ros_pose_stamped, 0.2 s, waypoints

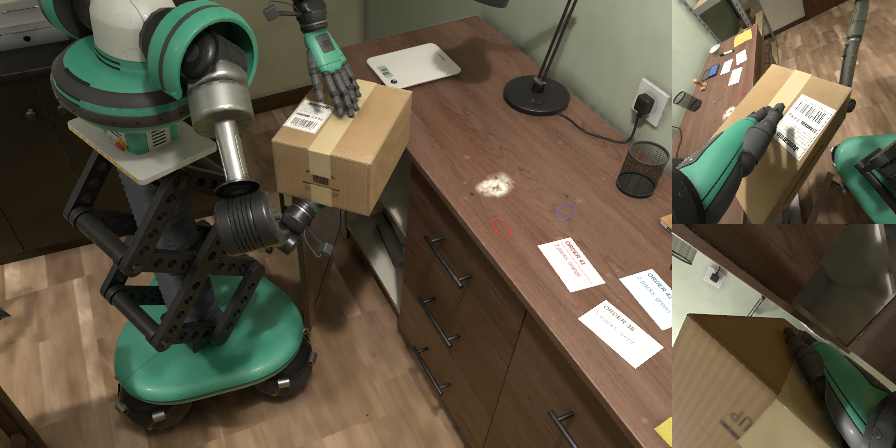R 267 -318 880, 49 -2 87, 87 8 -49, 30, tips 55 104 75, 27 144 96, 4 154 102, -18 145 97, -40 123 85. L 298 -202 976, -14 21 -97, 8 98 20, 30, tips 56 -104 74, 27 -144 97, 5 -153 102, -17 -145 98, -40 -123 85. Camera -499 -1064 1764, 49 50 -71, 69 -72 -3
right_pose: {position: {x: 0.2674, y: -0.3178, z: 0.8801}, orientation: {x: -0.165, y: 0.191, z: -0.659, w: 0.709}}
right_gripper: {position: 0.0298}
right_thumb: {thumb_x: 0.0552, thumb_y: 0.1040, thumb_z: 0.0746}
right_index: {index_x: 0.0271, index_y: 0.1437, index_z: 0.0965}
right_middle: {middle_x: 0.0044, middle_y: 0.1537, middle_z: 0.1021}
right_ring: {ring_x: -0.0181, ring_y: 0.1453, ring_z: 0.0968}
right_little: {little_x: -0.0400, little_y: 0.1234, little_z: 0.0845}
left_pose: {position: {x: 0.2982, y: -0.2016, z: 0.9757}, orientation: {x: -0.035, y: -0.991, z: -0.105, w: 0.073}}
left_gripper: {position: 0.0298}
left_thumb: {thumb_x: 0.0558, thumb_y: -0.1036, thumb_z: 0.0743}
left_index: {index_x: 0.0270, index_y: -0.1436, index_z: 0.0967}
left_middle: {middle_x: 0.0046, middle_y: -0.1532, middle_z: 0.1016}
left_ring: {ring_x: -0.0172, ring_y: -0.1452, ring_z: 0.0976}
left_little: {little_x: -0.0400, little_y: -0.1226, little_z: 0.0854}

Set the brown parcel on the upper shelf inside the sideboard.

right_pose: {position: {x: 0.2382, y: -0.3173, z: 0.8755}, orientation: {x: -0.157, y: 0.188, z: -0.666, w: 0.705}}
right_gripper: {position: 0.0287}
right_thumb: {thumb_x: 0.0548, thumb_y: 0.1039, thumb_z: 0.0747}
right_index: {index_x: 0.0270, index_y: 0.1433, index_z: 0.0971}
right_middle: {middle_x: 0.0045, middle_y: 0.1523, middle_z: 0.1035}
right_ring: {ring_x: -0.0177, ring_y: 0.1434, ring_z: 0.0996}
right_little: {little_x: -0.0399, little_y: 0.1211, little_z: 0.0869}
left_pose: {position: {x: 0.2712, y: -0.2001, z: 0.9653}, orientation: {x: -0.064, y: -0.984, z: -0.138, w: 0.087}}
left_gripper: {position: 0.0149}
left_thumb: {thumb_x: 0.0558, thumb_y: -0.1036, thumb_z: 0.0750}
left_index: {index_x: 0.0270, index_y: -0.1436, index_z: 0.0968}
left_middle: {middle_x: 0.0077, middle_y: -0.1442, middle_z: 0.1116}
left_ring: {ring_x: -0.0172, ring_y: -0.1445, ring_z: 0.0977}
left_little: {little_x: -0.0399, little_y: -0.1225, little_z: 0.0855}
